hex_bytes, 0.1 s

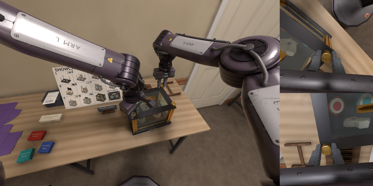R 134 436 488, 0 100 0, -97 0 -25, 23. L -31 438 280, 0 100 0, -62 0 -78, 23. Base. Head 3 46. Camera 642, 0 72 70, 100 0 0

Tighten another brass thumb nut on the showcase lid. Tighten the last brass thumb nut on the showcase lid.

800804802802806A80A6C8008008007FF80AA8DA6B800800800800800
